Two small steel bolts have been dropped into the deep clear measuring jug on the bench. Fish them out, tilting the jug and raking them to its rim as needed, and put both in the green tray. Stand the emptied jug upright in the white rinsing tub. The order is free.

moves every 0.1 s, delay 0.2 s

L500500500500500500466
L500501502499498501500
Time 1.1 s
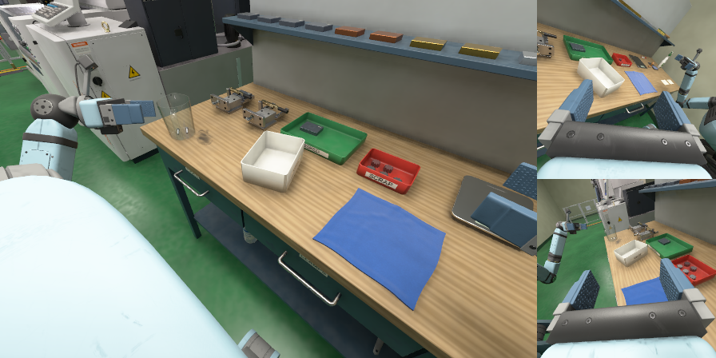C544 R574552300445507583583503555094e601629202 L432560372598507519521466408094e381622287

L499503506499495502500
L498506511498492504500
L498509515497489505500
L498510517497487506500
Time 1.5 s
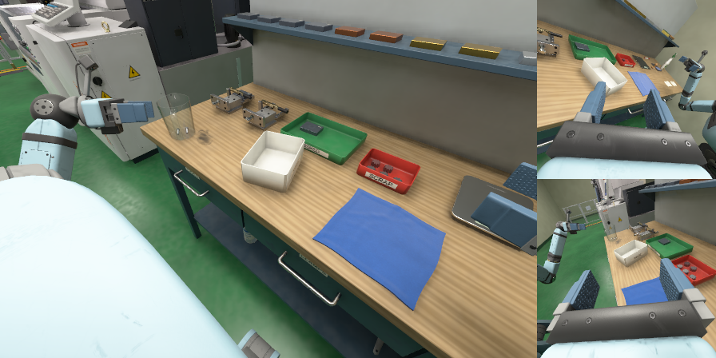C544 R574551300445507583583503555094e601629202 L431561374597510524526466410060e380622287

L497510519496485507500
L496511520496484507500
L496512520496484507500
L496513520496483507500
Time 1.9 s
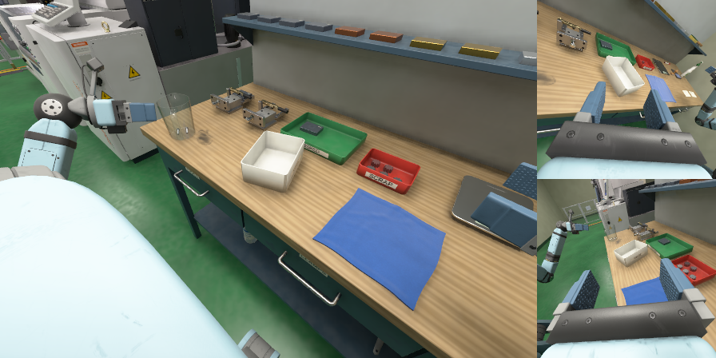C544 R574552300445507583583503555094e601629202 L431565380590519540544465418060e377619285

L496512520496483508500
L495512520495484508500
L495512520495484507500
L495511520496483507500
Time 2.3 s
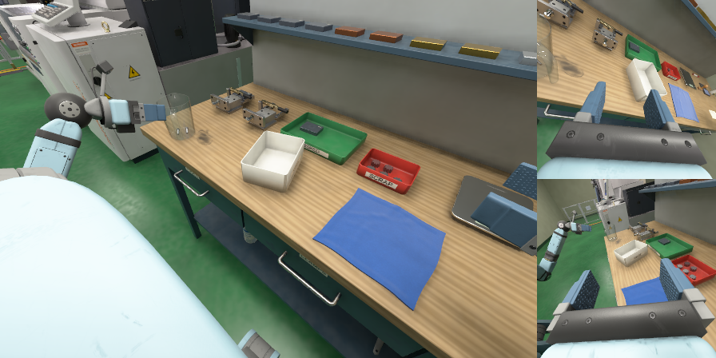C544 R574552300445507583583503555094e601629202 L429571391572534561570467436060e372616285

L495512519496483508500
L495511519496484508500
L495511519496484507500
L495512519496483507500
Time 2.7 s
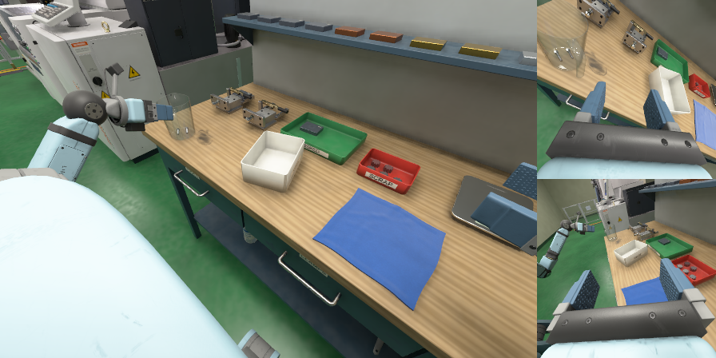C544 R574552300445507583583503555094e601629202 L426577400550545574587472458060e369612289

L495512518496483508500
L494511518495484508500
L494511518495484507500
L495511518496484507500
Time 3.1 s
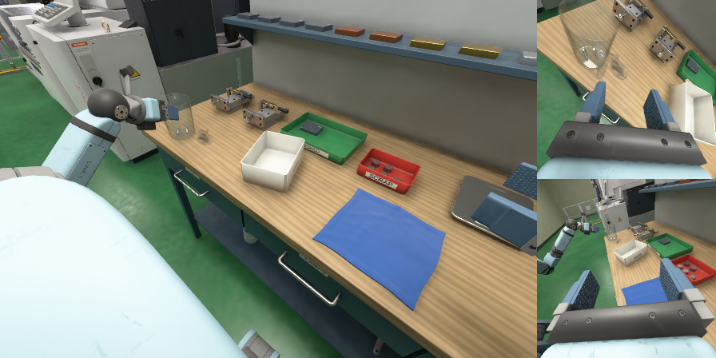C544 R574552300445507583583503555094e601629202 L424582408525554580597481483060e369610296

L495511517496484508500
L495510516496485507500
L495509515496486506500
L496507512497488505500
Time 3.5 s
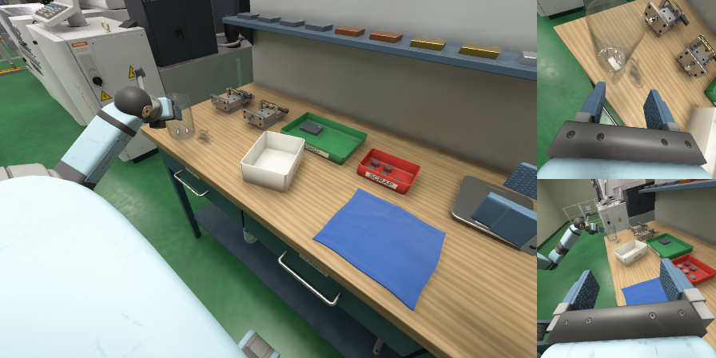C544 R574552300445507583583503555094e601629202 L422587416499561579599492508060e371607307

L497506509498491504500
L498503505499495503500
hold
hold
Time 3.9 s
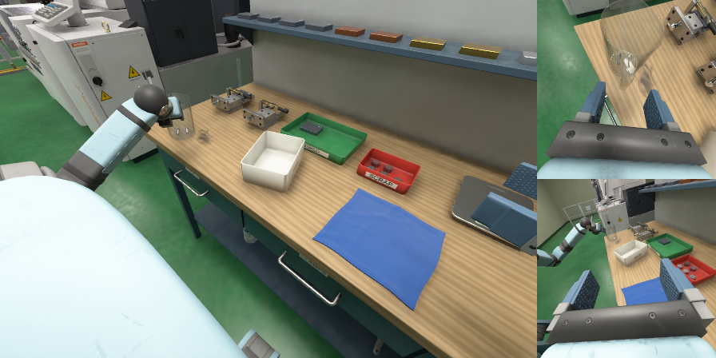C544 R574552300445507583583503555094e601629202 L420589420483563576597498523060e372604315

L501501501
L500507506500499500500
L498513512
L497519517500499500500
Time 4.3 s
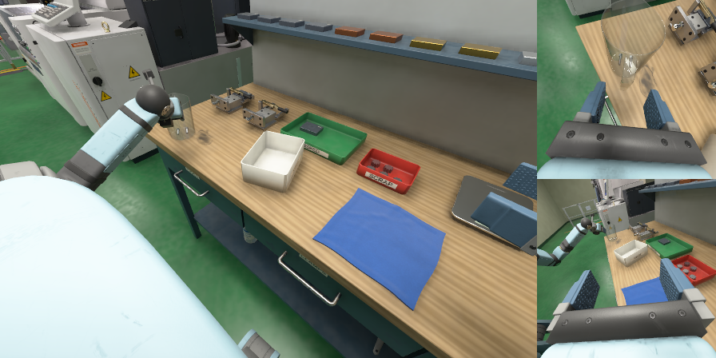C544 R574551300445507583583503555094e601629202 L420590421481563575597500525060e372603316

L497524520500499500500
L496523520500499500500e500496506
L496520517e496491507
L497515513e497492505
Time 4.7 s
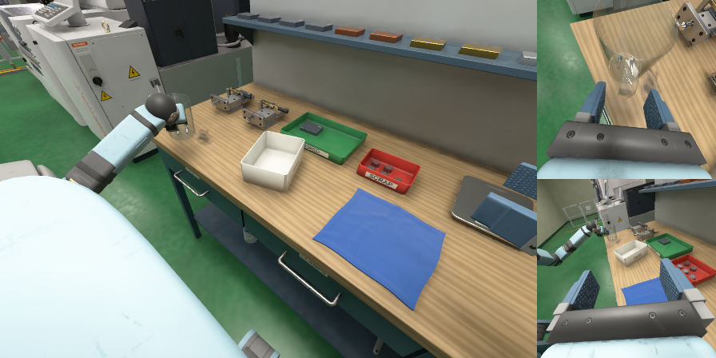C544 R574552300445507583583503555094e601629202 L419599429479563575596500527060e374604318

L498510509e499495504
L499505504
hold
hold
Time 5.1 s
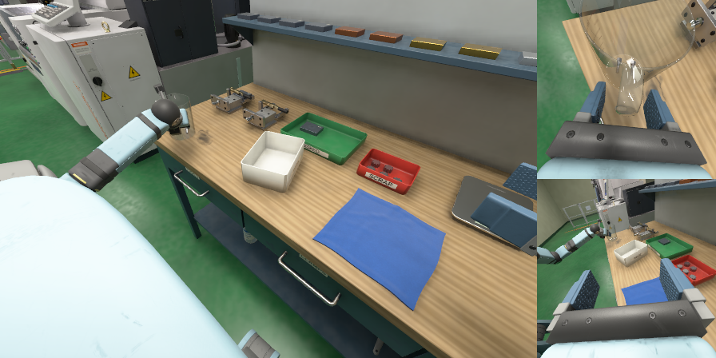C544 R574552300445507583583503555094e601629202 L418605434479563575596500527060e373601320

L500500500500500500460
L500500500500500500460
L500500500500500500460
L500500500500500500469
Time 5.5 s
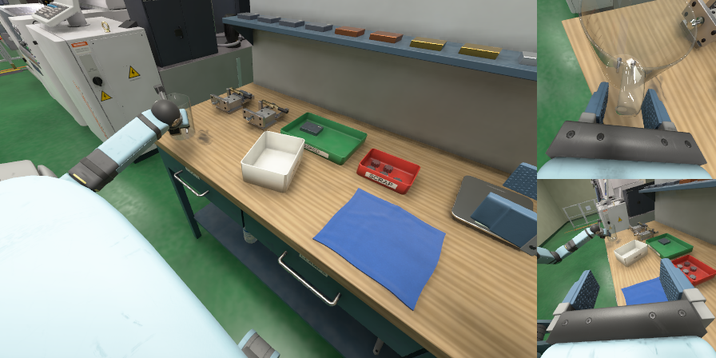C544 R574552300445507583583503555094e601629202 L418606434479563575596500527041e372601320

hold
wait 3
L500492500
L501483500
L503475500500501501500
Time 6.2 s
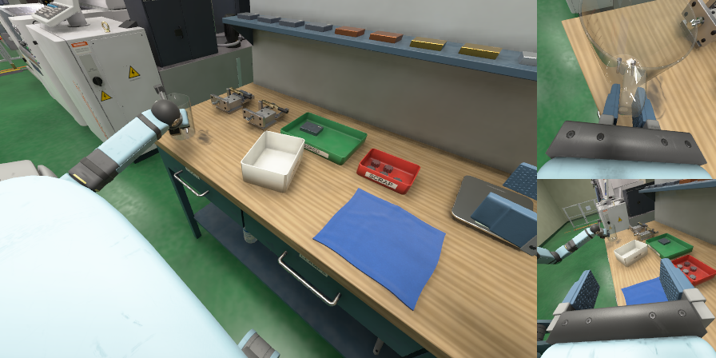C544 R574552300445507583583503555094e601629202 L418606434479563575596500527022e372601320

L505472500500502503500
L511472500500504505500
L516476499499507507500
L522482499498509509500
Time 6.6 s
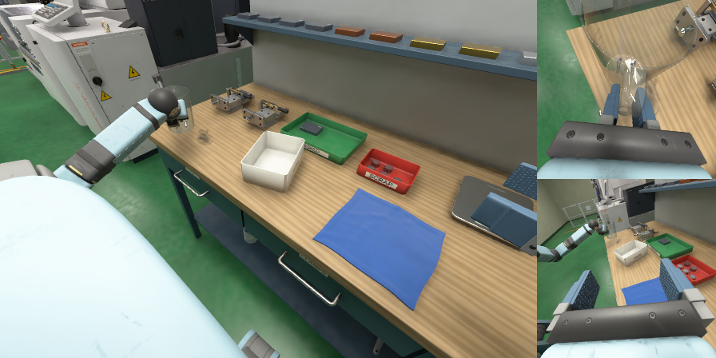C544 R574552300445507583583503555094e601629202 L419596434479564574597502526022e372597324

L527486500498511511500
L530488500498512512500
L530490500497513512500
L531490500497514512500
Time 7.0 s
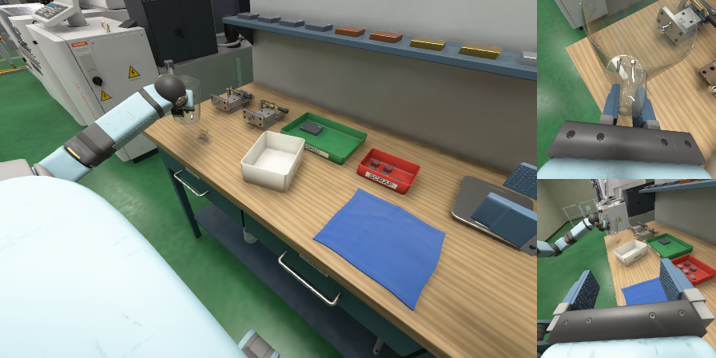C544 R574552300445507583583503555094e601629202 L428588434480563575598516512022e370588331

L531490500497513512500
L531490500497513512500
L531490500498513512500
L531490501498513512500
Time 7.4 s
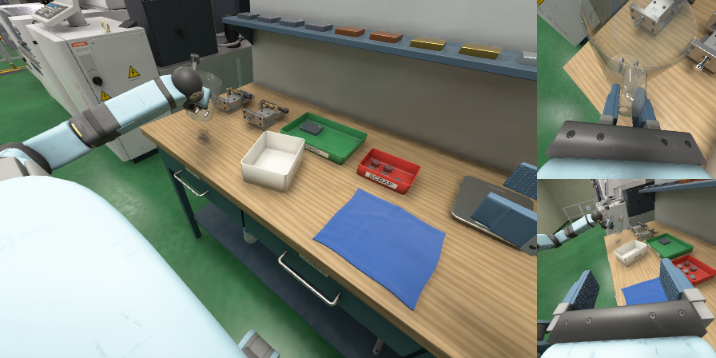C544 R574552300445507583583503555094e601629202 L442584434483564575594534492022e371573341

L531490501497513512500
L531490501497513513500
L532490501497514513500
L533489501497514512500
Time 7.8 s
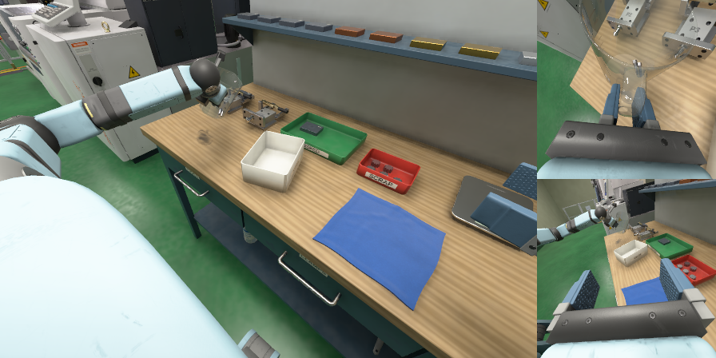C544 R574552300445507583583503555094e601629202 L454580434485564575584549475022e377566350

L533490501498513512500
L533492502498513512500
L532493502497513512500
L532495501497513512500
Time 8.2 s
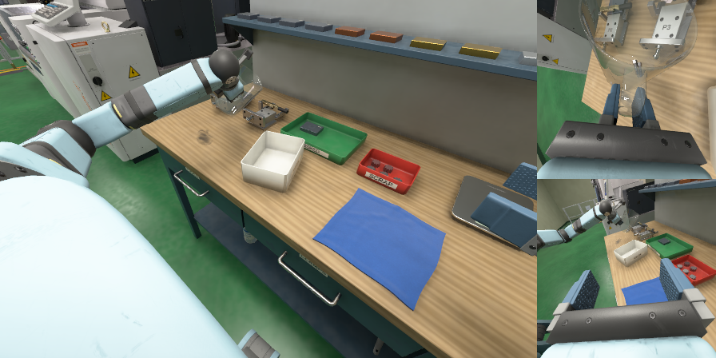C544 R574552300445507583583503555094e601629202 L470576435488566574563563454022e389573357

L533496501498513512500
L533497502498513512500e526496514
L533497502497513512500e525491514
L533498502497513512500
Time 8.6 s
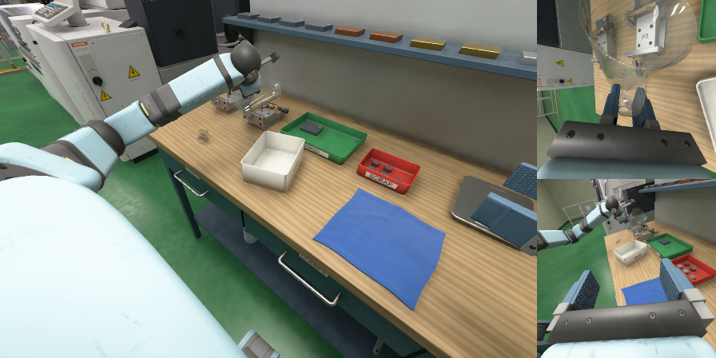C544 R574552300445507583583503555094e601629202 L484573435490567573539570440022e403576363

L534500501497513512500e526493512
L533502502497513512500e524488512
L533503503497513512500
L534507502498513512500
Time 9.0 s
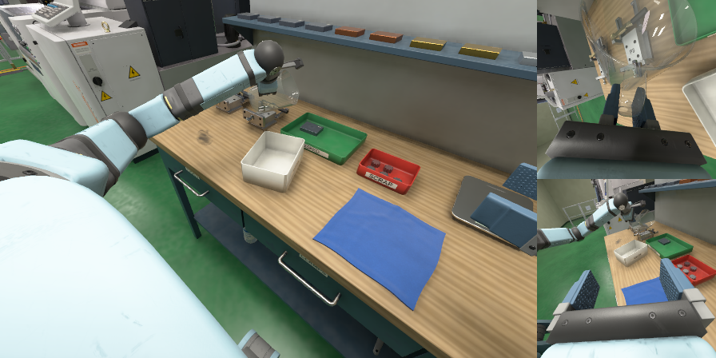C544 R574552300445507583583503555094e601629202 L499573436491569571512572431022e415572369

L534511501498513512500e525491508
L534512502497513512500e526489508
L533512502497513512500
L532514501497512511500
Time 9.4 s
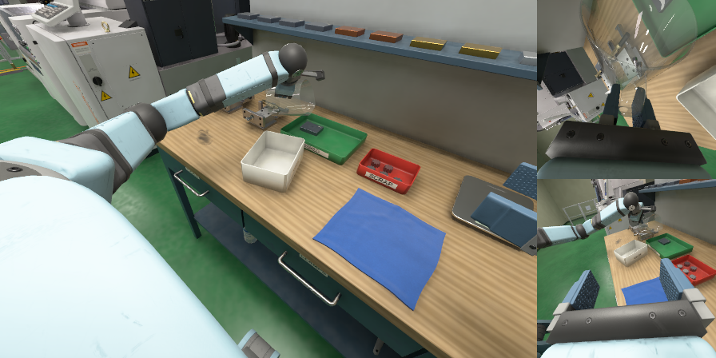C544 R574551300445507583583503555094e601629202 L512576437491571570487569429022e426569373

L528512502498510510500
L522510501499508508500
L516507500499506505500
L509503500499504502500
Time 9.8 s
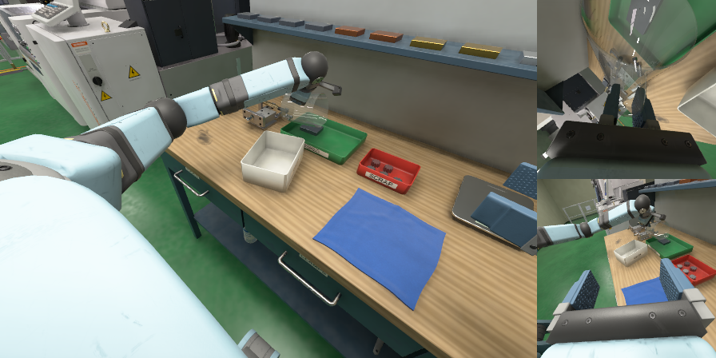C544 R574551300445507583583503555094e601629202 L528583438491573568460560431022e439568375

hold
hold
hold
hold
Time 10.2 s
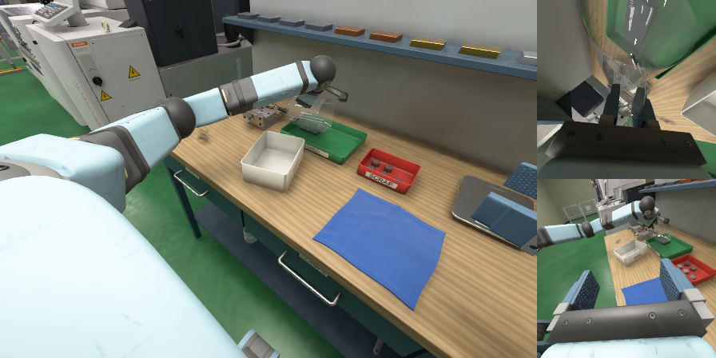C544 R574551300445507583583503555094e601629202 L533585439492574567453556432022e443567375

L502503498503500502500
L505507495505500505500e505496501
L508510493507500508500e508492502
L509510492508500509500e511489503
L511510489509500510500e514488503
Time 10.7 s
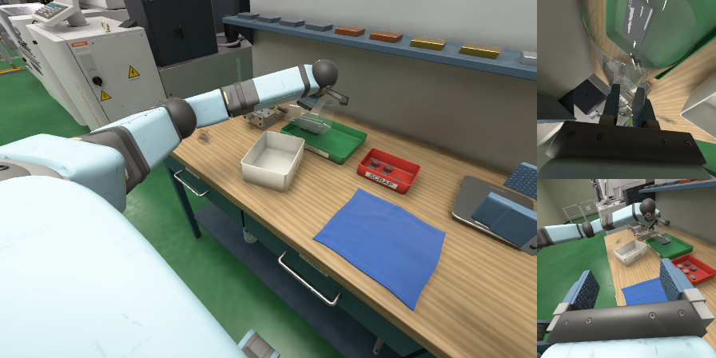C544 R574551300445507583583503555094e601629202 L533586438490572569451557434022e444567375

L512506489510500511500e517485503
L513503489510500511500e519486502
L512501489510500510500e519487501
L511500489509500510500e519485501
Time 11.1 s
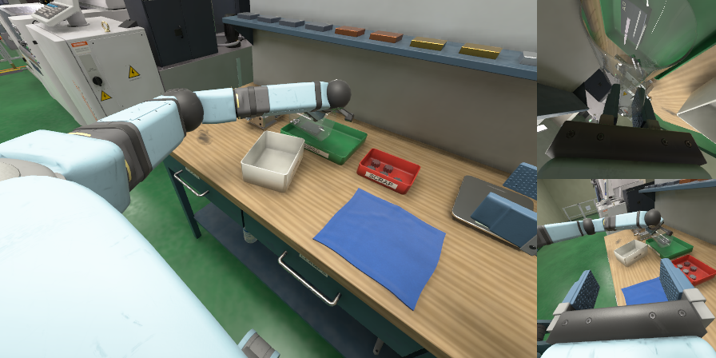C544 R574552300445507583583503555094e601629202 L538591433479558579441557442022e450562376

L510499491508500509500e520483501
L510498492507500508500e518484500
L508497492507500507500e516486499
L507498493506500506500e515488499
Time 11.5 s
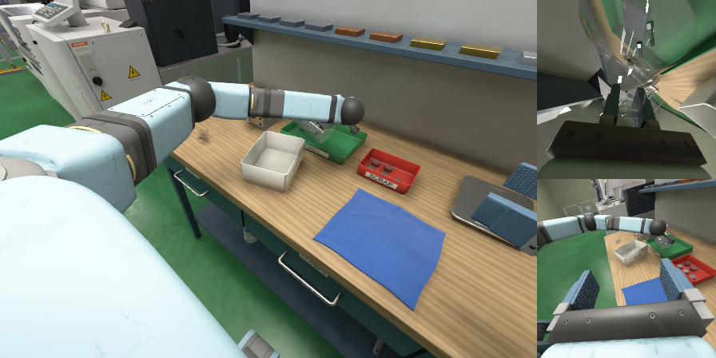C544 R574551300445507583583503555094e601629202 L543591429471542586433555450022e459555377

L506499494505500506500e514489499
L506499495504500505500e512492498
Re500499499 L505498496503500503500e509493498
L502500497502500501500
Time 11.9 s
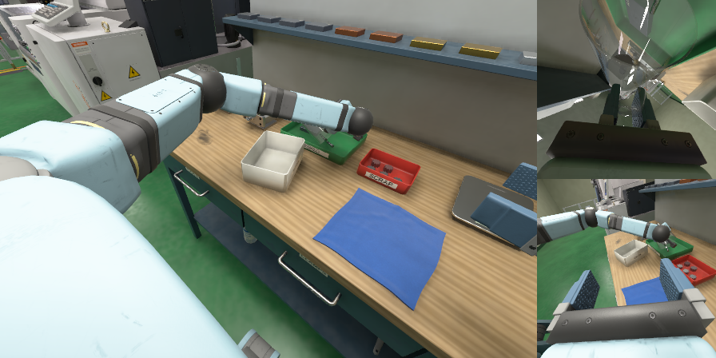C544 R574551300445507583583503555094e601629202 L546590426467531589427552455022e465549377

hold
hold
hold
L497498501501500501500e499496500
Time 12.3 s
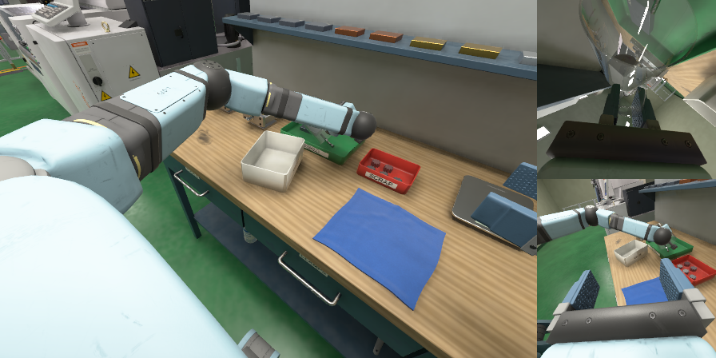C544 R574551300445507583583503555094e601629202 L548590425466528590426551456022e468548376

Re499500500 L495498503502500502500e500491501
L493497505503500503500e499489501
L493496507503500503500e498490501
L492494508503500502500e497488501
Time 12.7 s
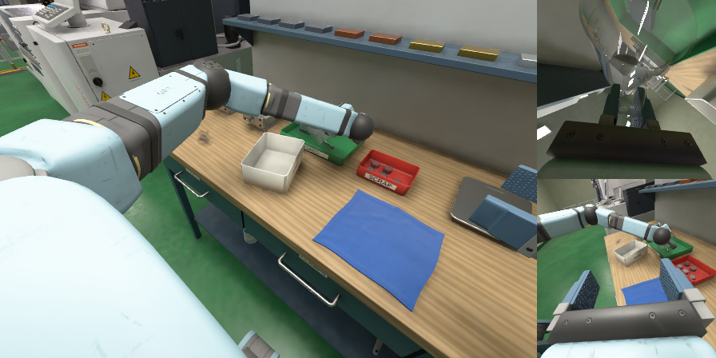C544 R574552300445507583583503555094e601629201 L546591426466526590425551457022e468547376

L492494507502500502500e498489501
L494495505502500502500e499489501
L496496504e500492500
L498497502501500501500e500495500
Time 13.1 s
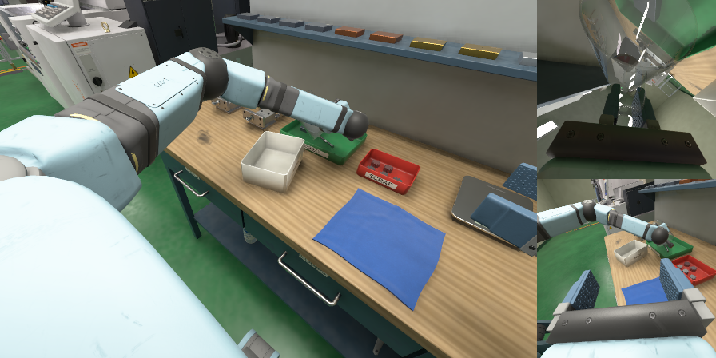C544 R574552300445507583583503555094e601629202 L543588429465522591423549459022e467542377

hold
hold
hold
L500494499500499499500
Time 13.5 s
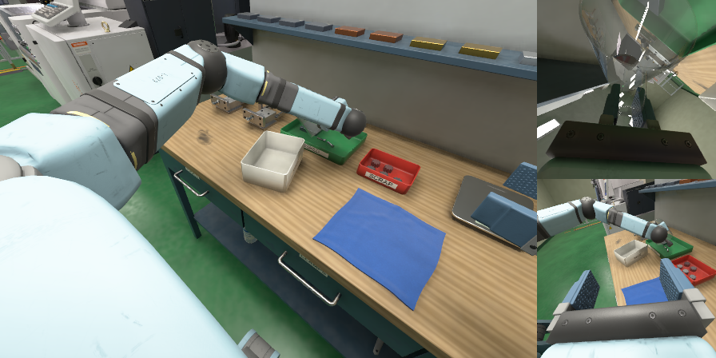C544 R574551300445507583583503555094e601629202 L542587430465520591423549459022e466539377

L498488498500499498500e498488500
L496485496500499495500e497480500
L494485494499498492500e494478500
L492487492498496488500e490480500
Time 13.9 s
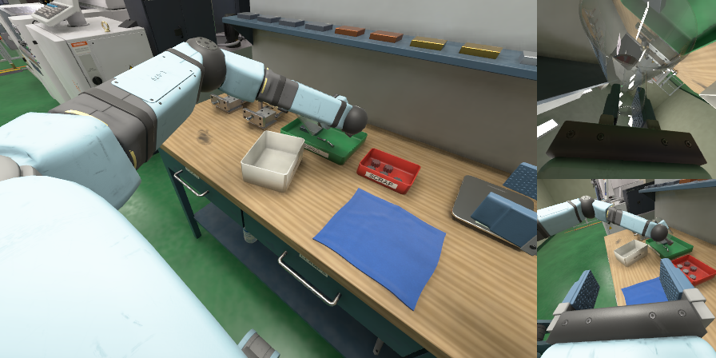C544 R574551300445507583583503555094e601629202 L542584430464521591424550459022e466536377

L489489490498495485500e487484501
L487491489498495484500e484485501
L487492489498495483500e481489501
L487494488497494483500e477497502
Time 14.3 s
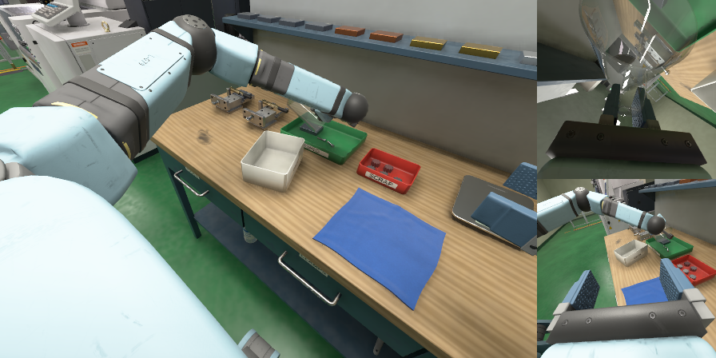C544 R574552300445507583583503555094e601629202 L538579426464530589436561454022e461528377

L487494488497494483500e476503503
L486494488498495483500e474502502
L486494488498495482500
L487494488497494482500
